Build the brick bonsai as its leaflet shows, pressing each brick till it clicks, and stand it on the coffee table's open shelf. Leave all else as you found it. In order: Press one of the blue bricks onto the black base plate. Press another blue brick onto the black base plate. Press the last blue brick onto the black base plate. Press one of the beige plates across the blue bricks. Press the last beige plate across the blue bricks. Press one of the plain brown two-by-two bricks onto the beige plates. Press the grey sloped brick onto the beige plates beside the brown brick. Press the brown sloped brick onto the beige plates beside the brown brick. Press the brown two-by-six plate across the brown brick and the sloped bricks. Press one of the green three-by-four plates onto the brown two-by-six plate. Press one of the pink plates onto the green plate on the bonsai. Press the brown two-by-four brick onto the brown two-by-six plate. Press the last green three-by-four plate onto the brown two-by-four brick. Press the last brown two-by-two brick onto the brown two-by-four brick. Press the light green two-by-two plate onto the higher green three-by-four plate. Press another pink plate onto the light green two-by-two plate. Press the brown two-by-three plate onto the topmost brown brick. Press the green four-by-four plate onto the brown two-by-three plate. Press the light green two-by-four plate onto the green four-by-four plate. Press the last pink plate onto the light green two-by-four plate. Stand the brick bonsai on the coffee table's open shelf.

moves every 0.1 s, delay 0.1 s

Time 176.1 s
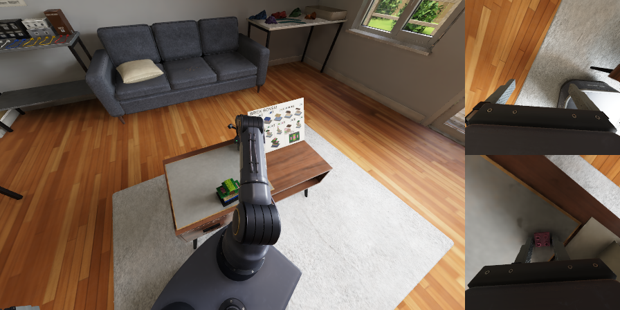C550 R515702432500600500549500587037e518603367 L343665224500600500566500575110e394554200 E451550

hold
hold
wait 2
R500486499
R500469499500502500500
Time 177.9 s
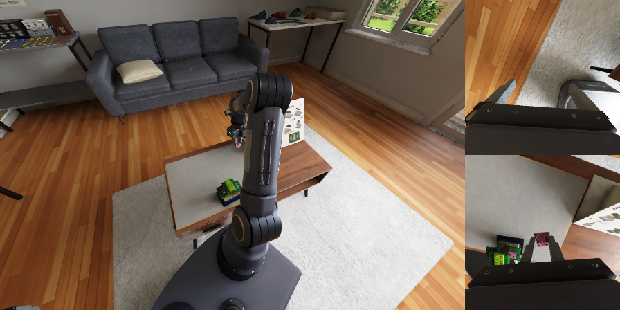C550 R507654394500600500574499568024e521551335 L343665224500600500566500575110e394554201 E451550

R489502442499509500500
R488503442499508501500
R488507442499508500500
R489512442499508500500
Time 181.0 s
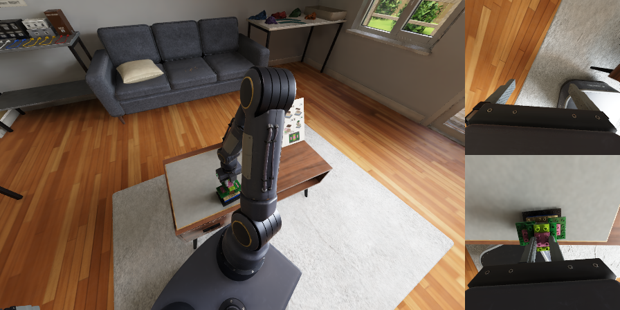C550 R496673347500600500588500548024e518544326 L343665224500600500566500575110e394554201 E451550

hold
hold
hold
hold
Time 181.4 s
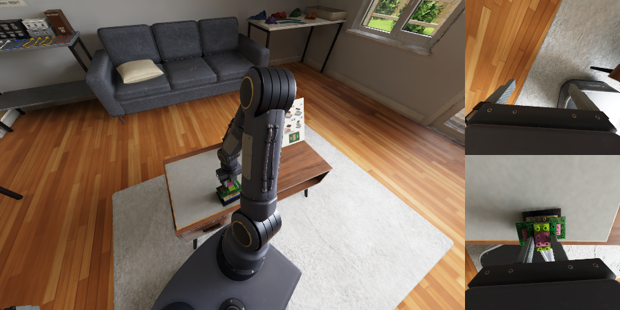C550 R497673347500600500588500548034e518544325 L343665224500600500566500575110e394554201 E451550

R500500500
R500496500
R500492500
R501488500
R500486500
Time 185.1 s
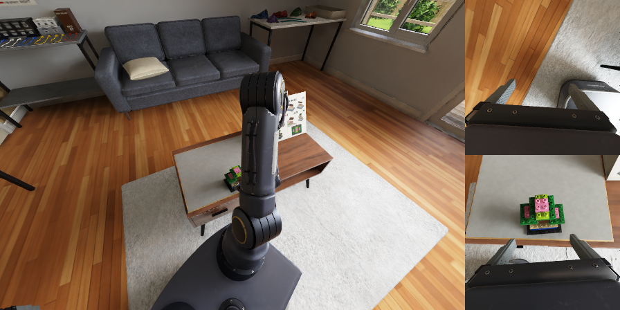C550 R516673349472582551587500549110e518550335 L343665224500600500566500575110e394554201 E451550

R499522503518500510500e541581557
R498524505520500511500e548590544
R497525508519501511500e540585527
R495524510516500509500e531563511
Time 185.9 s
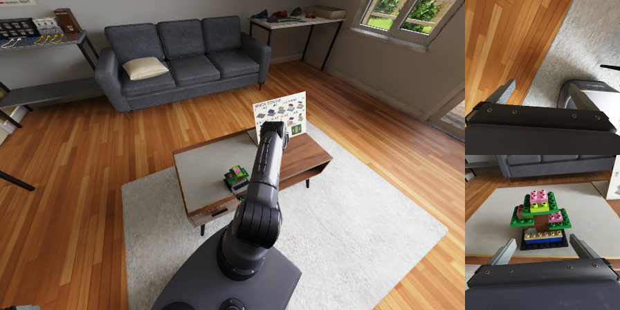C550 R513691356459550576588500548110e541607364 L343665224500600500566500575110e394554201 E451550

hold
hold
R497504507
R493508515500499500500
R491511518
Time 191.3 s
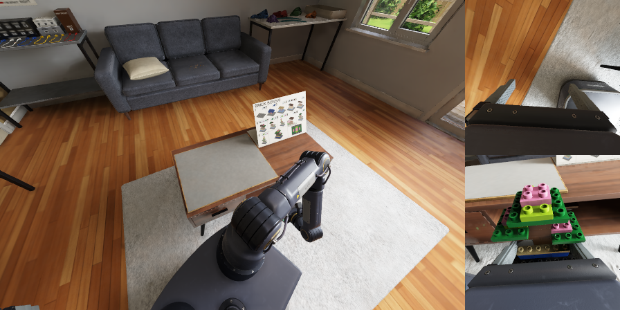C550 R566715340466550580592500539095e579625340 L343665224500600500566500575110e394554201 E451550

R500505500
hold
R500500500
R500502500
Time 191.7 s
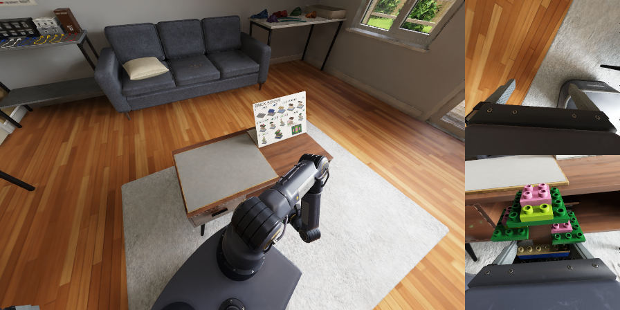C550 R566718340466550580592500539095e579628339 L343665224500600500566500575110e394554201 E451550

R499514503
R498528505
R497538508
R496541511
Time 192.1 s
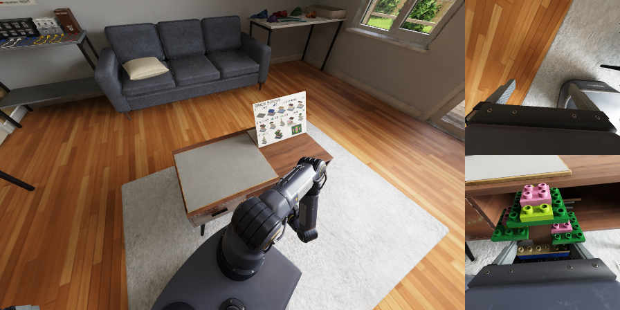C550 R565726342466550580592500539095e579632339 L343665224500600500566500575110e394554201 E451550

R492535519
R488525528
R485514535
R483505538
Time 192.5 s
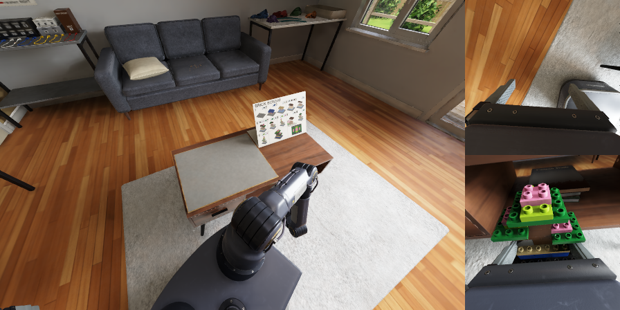C550 R561739352466550580592500539095e575642339 L343665224500600500566500575110e394554201 E451550

R483500540
R482499541
R483500539
R484502538
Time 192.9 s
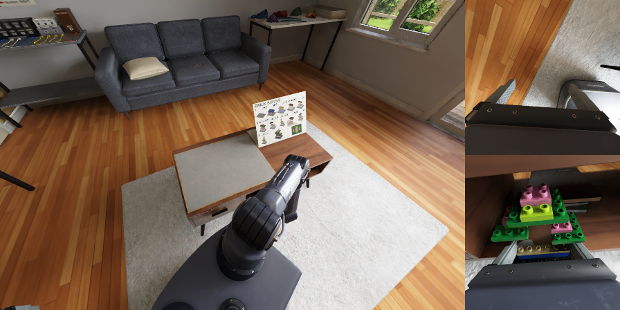C550 R553739369466550580592500539095e568639347 L343665224500600500566500575110e394554201 E451550

R488505529
R492507518
R497507509
R499506503
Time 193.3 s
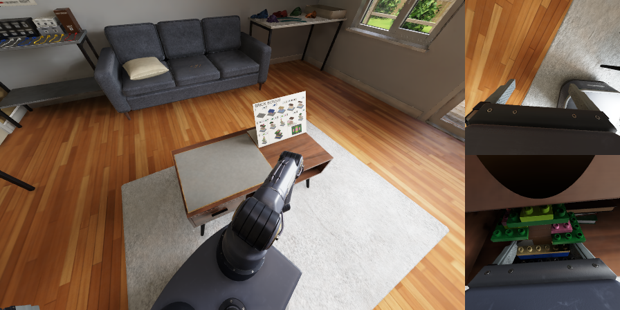C550 R549742380466550580592500539095e563638351 L343665224500600500566500575110e394554201 E451550

R500505500
R500504499
hold
hold
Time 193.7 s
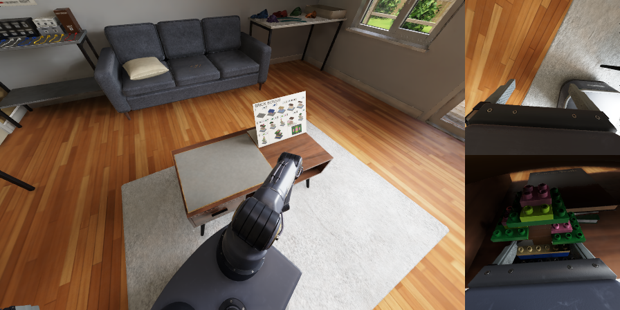C550 R549743381466550580592500539095e563640351 L343665224500600500566500575110e394554201 E451550

R500501499
R500500500500500500515
hold
hold
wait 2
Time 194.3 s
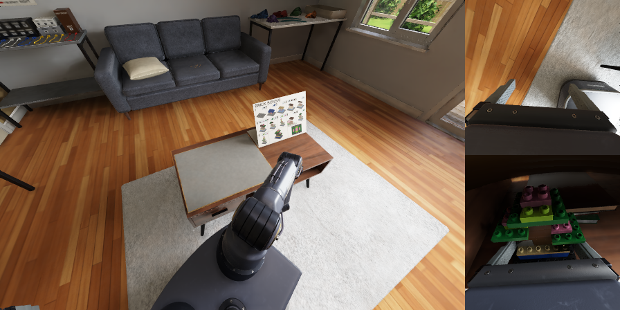C550 R549743381466550580592500539110e562639351 L343665224500600500566500575110e394554201 E451550

hold
R501500498
R506493488
R511486475
R517479463
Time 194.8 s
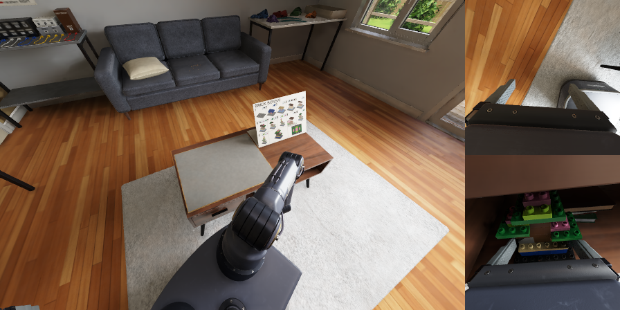C550 R550741377466550580592500539110e563638351 L343665224500600500566500575110e394554201 E451550

R521476454
R521478452
R519483455
R516488464
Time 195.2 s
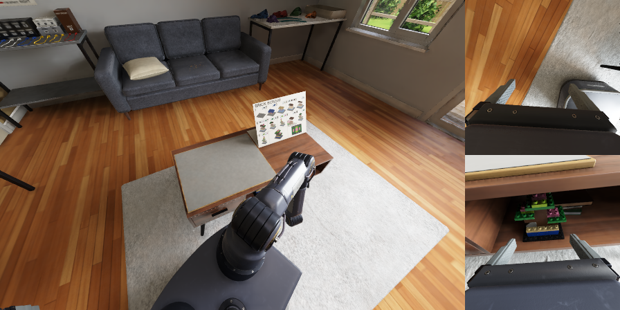C550 R558731358466550580592500539110e571633346 L343665224500600500566500575110e394554201 E451550

R511492476
R505497488
hold
R500501500
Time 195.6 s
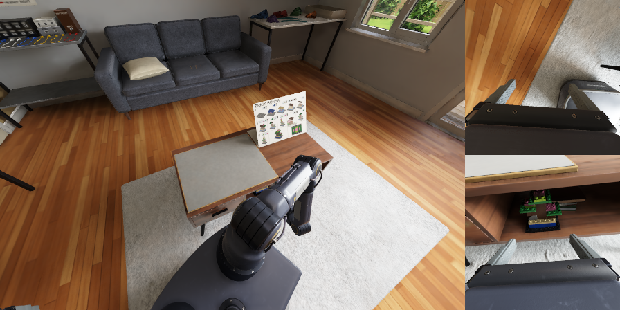C550 R562728349466550580592500539110e576633341 L343665224500600500566500575110e394554201 E451550

hold
hold
hold
hold
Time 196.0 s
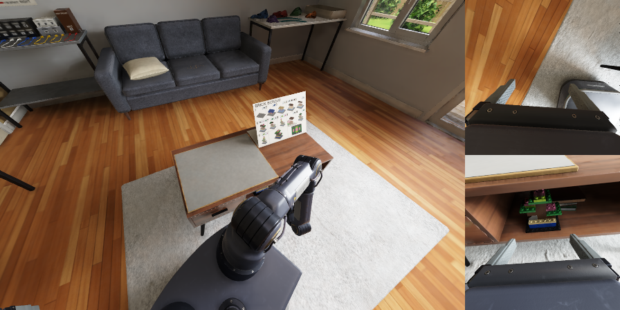C550 R562728350466550580592500539110e576633341 L343665224500600500566500575110e394554201 E451550

hold
hold
hold
hold
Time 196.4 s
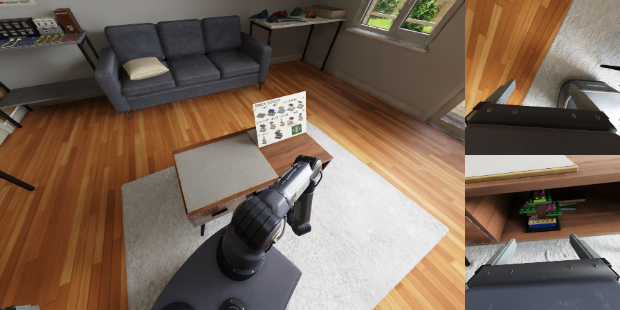C550 R562728350466550580592500539110e576633341 L343665224500600500566500575110e394554201 E451550

done
